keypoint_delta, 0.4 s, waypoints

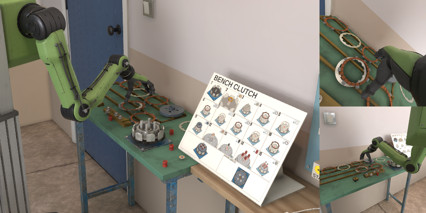R -92 772 1904, 5 100 4, 71 -7 70, 96, tips 15 -21 118, 21 113 120, 4 114 121, -13 115 117. Base. Camera 844, 0 40 92, 100 -1 0

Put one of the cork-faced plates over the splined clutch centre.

R493519545514505504495494520t500500500i500499501m500499501r500499500 B500500500
